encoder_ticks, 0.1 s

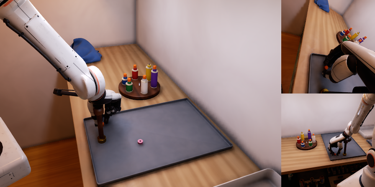R joints 25 12 135 57 41 -132, 482 -57 25, -1 0 -100, 79 61 -1, 19, tips 21 46 177, 34 87 178, 9 87 178, -14 57 94, -31 55 84. Torso joints 521. Base. Camera 112 -676 603, 58 62 -53, 73 -68 1
2333,2180,3587,2701,2509,551,19,21,46,177,34,87,178,9,87,178,-14,57,94,-31,55,84,521,0,0,2048

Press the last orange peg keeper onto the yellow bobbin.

2333,2180,3587,2701,2509,550,18,21,48,177,34,86,178,9,85,178,-14,57,94,-30,55,84,521,0,0,2048
